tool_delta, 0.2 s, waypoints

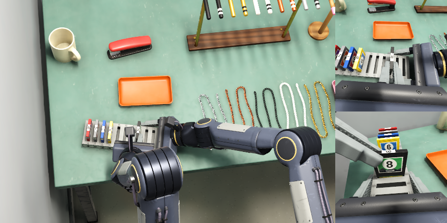R -2 1604 577, -87 49 8, 9 0 100, 77. L -9 1539 556, 10 70 71, 100 -5 -9, 7. Camera 1624, 5 92 38, 100 -5 0

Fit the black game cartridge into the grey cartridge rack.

R499501500500500499490 L487502510503503504494
